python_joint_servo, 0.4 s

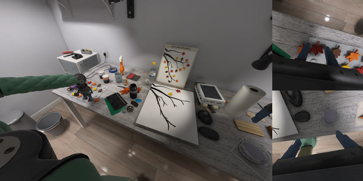R joints 125 83 -118 133 98 -93 49, 523 -422 1041, 0 0 -100, 0 -100 0, 110. L joints 75 93 -96 116 81 -71 -158, 530 623 796, 0 0 -100, 4 100 0, 47. Torso joints 630. Base. Head 21 41. Camera 136 31 1398, 71 27 -66, 35 -93 0
right.servo_j([2.184, 1.444, -2.051, 2.315, 1.706, -1.615, 0.859])
right.gripper.move(0.110)
left.servo_j([1.313, 1.617, -1.671, 2.021, 1.418, -1.236, -2.753])
left.gripper.move(0.047)
torso.move(0.630)
base.move(0.000, 0.000, 0.000)
head.move(0.363, 0.710)

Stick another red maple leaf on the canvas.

left.servo_j([1.305, 1.613, -1.675, 2.015, 1.415, -1.226, -2.753])
left.gripper.move(0.007)
